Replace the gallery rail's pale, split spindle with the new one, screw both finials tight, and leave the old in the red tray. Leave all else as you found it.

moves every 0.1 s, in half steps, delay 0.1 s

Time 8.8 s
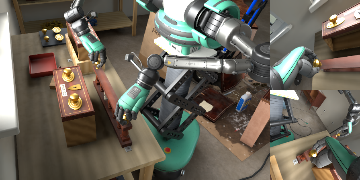C540 R467656481499600499588500452020t513528624i523564626m505561625r490543556l478542551e454600575 L501656399500600500562500579020t513472623i524435626m506439625r490457556l478458551e603595405

R500500512504380500500e509500389 L498498513502382499500
R500500512503378501500e516490394 L498500513499380498500
R499500510503378501500e522490400 L497498511499380498500
R498500508505380502500t507526491i498484494e527470414 L496500509501380497500e398498523
R497500506504388503500e530448431 L496500509502388499500e411480525
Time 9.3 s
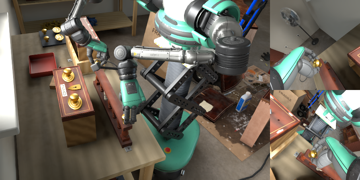C540 R468656481500600498582501557020t511526624i523562625m505560625r490543556l478542551e457600549 L502656400499600500458500591019t513472623i525436626m506439625r490457556l478458551e575591405

R497500506503430501500 L497498506502428499500e447478520
R495498507504474500500 L497498506
Rt507527491i497485495m500489495
L496498505500500500500
hold
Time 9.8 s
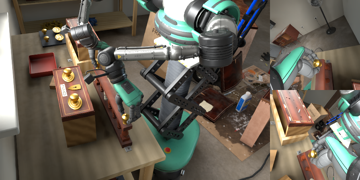C540 R468656482501600500551500586020t512526624i523562625m505560625r490543556l478542551e461594539 L502656400500600500424500565019t514472624i525436626m506440625r490457556l478458551e563588409

R496500505t506521494i498489496m500492497 Lt503482495i497512496m500510496
R496498500501508502500t502507499i500496499m500497499 L496498500500508500500t501494499i499504499m500503499
R496498497500522500500t500499500i500501500m500501500 L496498497500520500500t500501500i500499500m500499500
R496498497500560500500t500498500i500501500e491502521 L496498497500558500500t500501500m500499500
R497500499502598499500t500498500i500501500m500501500 L496498497500598500500t500501500i500498500m500498500
R498500501501616497500t501497500i500502500m500501500e475502574 L497498499500616500500t500502500i500498500m500498500e588490481
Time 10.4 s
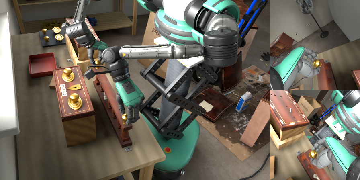C540 R468655481499600499574501568025t512524624i524564626m505564626r490543556l478542551e460594541 L501656400500600500446500584024t514474624i525433626m506437626r490457556l478458551e566587408

R500498500501622497500t501495500i500506500m500505499r500499501l500499501 L499498503500618500500t500505500i500495500m500494499r500501501l500501501
R500496500499622498500t502495500i499510499m501510498r500499502e479494601 L500498504500618500500t501508500i500493500m500489499r501503503e612512487
R501496502499620498500t502498500m501510498r500498506l501498505 L500498504501618502500t501505501i499495500m501489499r500502506l501502505
R501496502500618496500i500504500m501505500r500499504l501499504e497482609 L500498504501616502500t501501501m501494500l501501503
R501496502498616497500r500499503l501498506 L503498501498614501500t500499500m501500500r500500503l501501506
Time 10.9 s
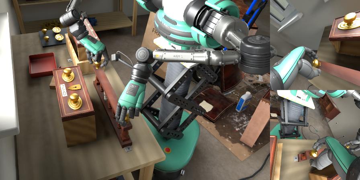C540 R467656481498600500594502466040t514520624i523574625m506574624r490541559l478540554e454593564 L501656400501600501550499586040t515481624i524427626m506425625r490460560l478460554e593589404

R501498502498606497500i500499500m500498501r500498503 L502500499499602503500r500500502
R503498501498594497500t501500501i500499500r500498503l500499504e514464561 L502498499501590502500r500500502l500501504
R503496501498584497500r500499503l500500502 L499500498501582502500m499501500r500500502l500500502
R502496499498574497500e520440523 L499500498501574502500r500500502l500500501
R502500499499564498500r500501501 L502502499500564500500r500500502
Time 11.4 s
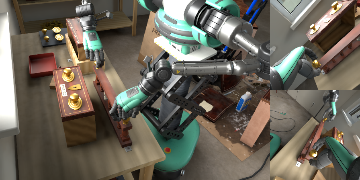C540 R467655482500600500533500405039t515520625i524573625m506573625r490539564l478539559e458584584 L501656400500600500599500516038t515480624i524427626m506426625r490460564l478461559e608595406

R502498499500560500500r500501501e521438493 L501498497500560500500r500500502
R503498501502562499500r500501501e511466496 L499498498500562500500
R503500501501564497500e497506499 L500500500500564500500e470512492
R498500501500568500500r500500501e487534501 L499500503500566500500
R496500500498570501500 L501502502500568500500
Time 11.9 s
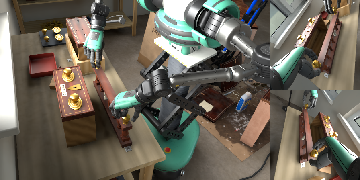C540 R468655482501600501475501403038t515520625i524573625m506573625r490540565l478539559e461575584 L501656400500600500591500459038t515480624i524427626m506427625r490460566l478461559e604597405

R497498499498582501500 L500500500500582500500
R501498497500600500500 L500500500500600500500
R501500497499612498500e499484400 L500500500500612500500
R499500498499616498500 L499502498499616498500
R500500500502618499500e512494383 L498500501499618498500e384496517
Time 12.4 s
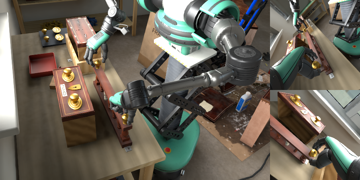C540 R467655482501600499410500457038t515520625i524573625m506573625r490540566l478539559e459576570 L501656401499600500527501404038t515480624i524427626m506427625r490460566l478461559e585598403

R501500502502620499500t500502500 L499500503497618499500i500502499
R501500502502620499500t500506500i500495500m500495500e519514402 L500498500497620499500t500496500i500507499m500504500e407488530
R504502503503618498500t500506500e522512417 L502500499496620497500i500506500
R503500501503588498500t500506500i500495500m500495500e524496441 L502498499496588497500t500496500m500504500
R503500501502542499500t500501500i500495500m500495500 L502500499498540497500t500501500i500504500m500504500
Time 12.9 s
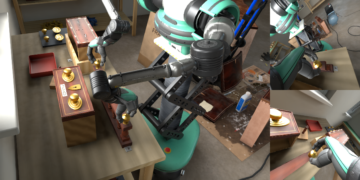C540 R467655482500600500419500558030t515524625i524569625m506569625r490540566l478539559e462578544 L501656401499600501428500430031t515478624i524432625m506430625r490460566l478461559e559597409

Ri500495500m500495500 L502500499t500502500i500505500m500504500
Ri500495500m500495500 L500498500497502499500i500505500m500504500
Ri500495500m500495500 Li500505500m500504500
Ri500499500m500495500 Li500501500m500504500
Rm500495500 Lm500504500
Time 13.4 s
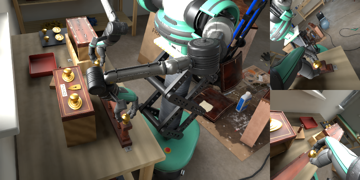C540 R467655482500600500425500566024t514524625i524564626m506562625r490540566l478539559e464577541 L501656401500600500422500438028t515479624i524437626m506436625r490460566l478461559e557596410

Rt501507499i499496499m500499499 Lm500504500
Rt501515497i499492498m500496498r500501498l500500499 Lm500504500
Rt502519495i499490497m500494496r500500497l501500497 Lm500504500
R499500498500482500500m500493497 L500500500500480500500t500498500i500502499m501500500
R498500497500436500500i498489497m500492497r500500497l501501497e494482531 L501500497501436502500t501491499i499505499m500502499r500500499
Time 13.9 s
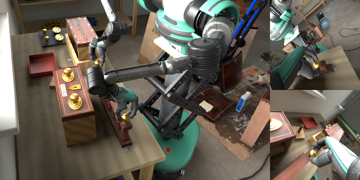C540 R468655482500600500425500566021t514526625i524563626m506561625r490540564l479539558e464577541 L501656401500600500422500437026t515479624i524437626m506440625r490460566l478461559e557596410

R500500496500398500500r500500497l501501497 L500500496501398502500t501484497i499508498m500505497r500500497l501500498
R501498497498382501500t503519495i498488497m500491497e484476582 L500498496500382500500t502477494i498511496m499510495e577502473
R503498496498378501500t503521494i498487496m499490496r500500497l500500498 L501500497500378500500t503479494r500500497l501500497
R503498496500378500500t503523493i498486495m499489495l500500498e484498610 L501498497501378502500t504479494i498512496m499512495r500500497
R505498497500380500500r500501497l500500498 L503498498501380502500l500500498
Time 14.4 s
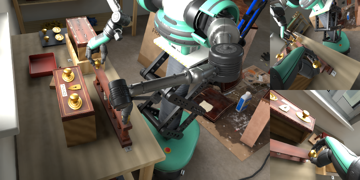C540 R467655482500600500403500475020t514527625i524563626m506560625r490540560l479540554e461573558 L500656400501600499508499400021t513475624i524439625m506440625r490460563l479461557e572598405

R506498499498382501500t504523493l500501498e495516609 L504498500501382502500r500500497l500500498e619496495
R507498501498390501500 L504498500501390502500
R507498501498408501500r499501499e507502558 L507498501502408503500t505479494r500499497l500499498
R507500501499424498500 L507498501499424503500
R508498502500430500500t504522493i497485495r499501499l500501499 L505498502500432500500r500499498l500499498
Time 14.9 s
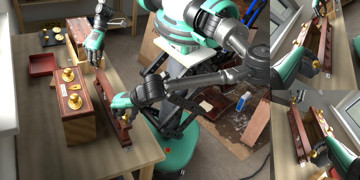C540 R467655481500600501465500406020t514527624i524564626m506560625r490541557l479541552e460575581 L500656400500600500587500450020t513475624i524439625m505440625r490460559l479460554e599598404

R506498503500432500500e494528517 L506498503500434500500
R505498502499434498500e483562519 L507498505500434500500
R506498503499434498500r500501499e478580514 L507498505500434500500t506480495i498513496r500499499l500499498
R505500504500432500500e481584499 L507498505500432500500
R505500504500424500500e482590485 L507498508500424500500
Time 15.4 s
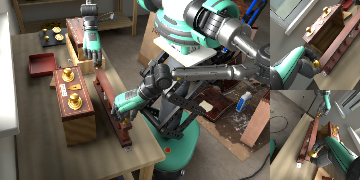C540 R467655481500600500526500403020t514527624i524564626m506560625r490542556l478542551e458585586 L500656399500600500600500510020t513474624i524438626m505440626r490459557l478459551e608598406

R503500505502416499500e485576465 L507498508500416500500i497514495m500513494r499499499
R504500507502408499500 L505500509499408498500
R504500507502396499500 L504500507499398498500
R501502506502388499500e496516403 L502500508500388500500
R501502506502382499500 L502500508500382500500
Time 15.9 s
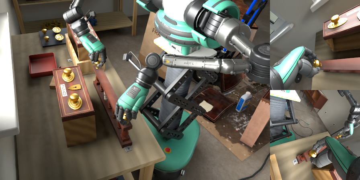C540 R468655480500600500590500456020t514527624i523564626m505560625r490543556l478542551e454602573 L501656399500600500558500581020t515474624i524437626m505440626r490458556l478458551e602596404

R501502506503380501500e512494390 L501500506501380497500e383478499
R498502505503380501500e520486397 L499500507501380497500
R498500505501380502500e525482406 L498500505501380497500
R499500503501380502500e529456417 L498500505501380497500e396484527
R497500502501396502500t502515496i499490497m500493497e527450439 L496500505501396497500t501487497i499510497m500508497e415466529
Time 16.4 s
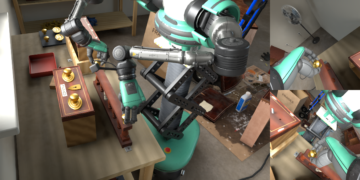C540 R468655481501600499579500561020t514527624i523563626m505560625r490543556l478542551e457600546 L502656399499600501453499588020t515475624i523438626m505441625r490458556l478458551e574592405

Rt500504499i500498499m500499499 Lt500497499i500502499m500502499
R496500500501506502500t500499500i500501500m500501500 L495500503499506498500t500501500i500499500m500499500
R496502500501564502500t500499500i500501500m500501500e488504527 L497500502499564498500t501501500i499498500m500499500e535486492
R497502502500604500500t501498500i499502500m500501500 L497500502500602500500t501502500i499498500m500498500
R497500502499618498500t501498500i499502500m500502500e473506582 L497498504500618500500t500503500i500498500m500498500e591492483
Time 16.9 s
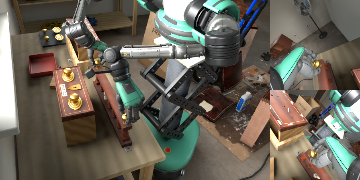C540 R468655481500600500569500572024t514525625i524565626m505563626r490543556l478542551e460594541 L501656399500600500441500581024t515476624i524435626m505438626r490458556l478458551e567586408

R498498501497622499500t501494500i500507500m500508499r500499502l500499501 L499498503498618501500t500506500i500492499m500491499r500501502l500501501
R498498501497622499500i500507500m500511499r500497503l501498505e480494608 L500498504498618501500i500490499m501488499r501503503l501502505
R500498500499622498500t500497500m501510499r500498506l500499504 L502498503500618500500t500502500i500493499r500501506l500501504
R500496500499620498500m501504500r500499504l501498504e498482607 L501498502500616500500t500499500i500498500m501496500r500501504l501502504
R500496500496614497500t500501500m501499501r500500503l500499505 L503500501500610500500m501501500r500500503l501501504
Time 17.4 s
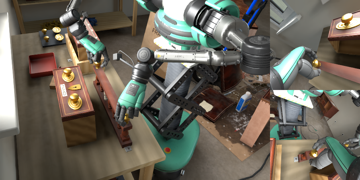C540 R467656481499600501592501462040t515519625i523573626m506575625r490540560l478540555e454594565 L501655400501600500554499584041t515481624i523425625m506425625r490460560l478460555e594589404

R502494499496602497500r500500502e512468583 L502500499501600502500r500500502l501501504
R502496499496592497500m500498500r500500502 L501500497501590502500i500501500r500500502
R502496499497584499500r500500502 L501500497501580502500r500500502
R502498499497574499500r500500502l501500501e517450522 L501500497501572502500r500500502l500500501
R502496499497566499500r500500502 L499500498501566502500r500500502
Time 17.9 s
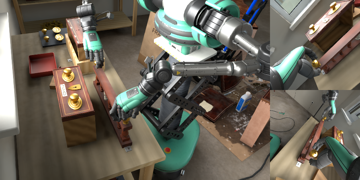C540 R467655481500600501530501405038t515520625i523573626m506573625r490540564l478539559e457585584 L501656400500600500599500514038t515480624i523427625m506426625r490460564l479461559e608596406

R503498501499564498500r500500502e515454498 L500500500500564500500
R503500501501566497500e504486500 L500500500500566500500e473506492
R501500502501570497500e495514498 L500500500500570500500
R497498499500574500500 L500500500500574500500e454512491
R497496499498584501500 L500498500500582500500
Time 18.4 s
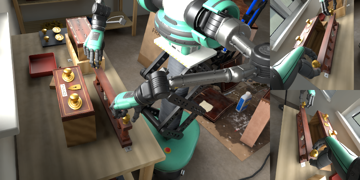C540 R468655482501600501469501405038t515520625i523573626m506573625r490540566l479539560e460579585 L501655400500600500588500453038t515480624i523427625m506426625r490460566l479461559e603597405

R501500497500598500500 L502504499499596498500
R501500497500610500500e497484405 L500502500498610501500
R499500498500616500500 L498500501500616500500
R497500499500618500500e511492384 L500500500499618498500e386498514
R500500500502620499500 L500500500497618499500e386484523
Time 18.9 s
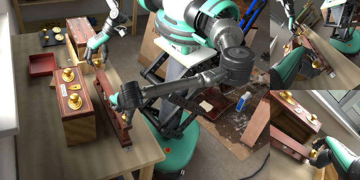C540 R467655481501600499404500471038t515520625i523573626m506573625r490540566l479539560e459576566 L501656400499600501513501401038t515480624i523427625m506427625r490460566l479461559e580599403

R503500501502620499500t500505500i500494500m500496500 L500498500497620499500t500496500i500504500m500504500
R504500503503620498500m500495500e519522411 L500496500496620497500t500495500i500505500m500505500
R504502503503600498500t500505500i500493500m500495500e525502431 L500500500496600497500m500505500
R503500501502556499500t500505500i500493500m500495500 L499498498496556497500t499500500i500505500m500505500
Rt501500500i500493500m500495500 Li500505500m500505500
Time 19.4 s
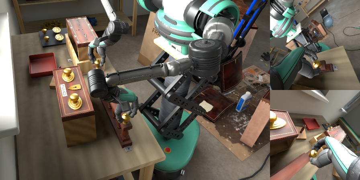C540 R467655482500600500423500564028t515525625i523567626m506568625r490540566l479539560e463578542 L501656401499600501424500435030t516476624i523431625m506432625r490460566l479461559e558597410

Ri500493500m500495500 Li500505500m500505500
Ri500499499m500495500 Lt500501500i500505500m500505500
Rm500495500 Li500505500m500505500
Rt500503500i500495499m500499500 Li500500499m500505500
Rt500512498i499490498m500497498r500500499l500500499 Lt500497500i500502500m500501500
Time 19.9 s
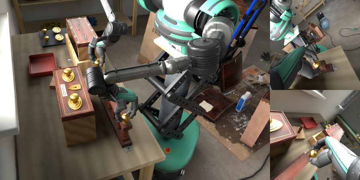C540 R467655482500600500425500566025t515524625i524564626m506562626r490540566l479539560e464578540 L501655401500600500422500437025t515478624i524436626m506438626r490460566l479461559e556597410

Rt501519495i498486497m499493496r500500497l500500497 Lt501492499i499504499m500502499r500500499l500500499
R501500497500492500500t502523493i497484495m499490495l501500497 L501500497500492500500t501485497i499508498m500505497r500500497l500499498
R501498497500450500500r500500497e498484524 L502502499500450500500t502481495i498511496m499509495l501500497e520502491
R501498497500406500500t502522493i497483494m500490496r500500497l501501497 L503502498501406502500t502486496i499509497m499507496r500500497l501499497
R503498498500384500500e484476578 L503500498501384502500t503484496i498509497m499508497r500500497e574504472
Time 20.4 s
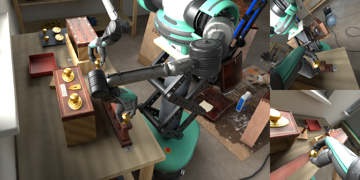C540 R467655482500600500411500546021t515526624i524563627m506562625r490540563l479539557e464576542 L501656401500600500440500420021t514475624i524438625m506440625r490460563l479461557e558597410

R503498498500380500500r500500497 L503500498500380500500t504482495i498510497m500508497l501499498
R503498498500380500500r500501497l500500498e483492608 L503498498500378500500t505479494m500509496r500500497l500500498
R504498500498380501500 L503498498501378502500i499511497l500500498
R504498500498382501500r500501497l500500498e493516614 L506498499501382502500r500499497l500500498e621500494
R505498502500388500500 L507498501501386502500l500499498
